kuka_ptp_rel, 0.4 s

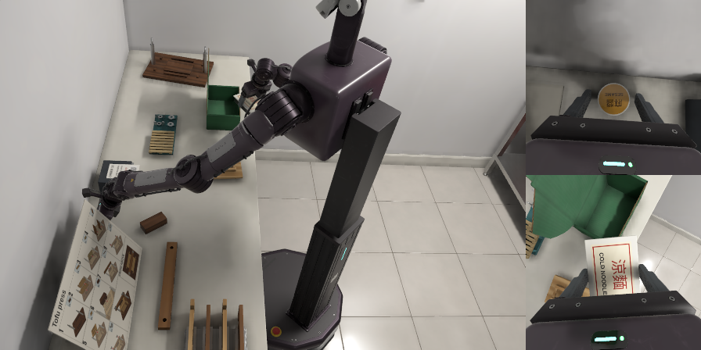R joints 2 7 -10 109 -25 -91 -132, 501 -170 1018, 33 -8 -94, -21 -98 0, 90. L joints 28 41 -37 36 -22 -27 -93, 539 582 823, 34 36 -87, 72 -70 -1, 80. Torso joints 918. Base. Camera -484 1024 2180, 41 -56 -72, -74 -67 10

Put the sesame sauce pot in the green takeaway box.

R: PTP_REL {A1 0.03, A2 -0.02, A3 0.02, A4 -0.06, A5 0.00, A6 0.01, A7 -0.02}
R: GRIP(83.0)
L: PTP_REL {A1 0.40, A2 -0.40, A3 -0.14, A4 -0.85, A5 0.18, A6 0.26, A7 -0.34}
L: GRIP(49.0)
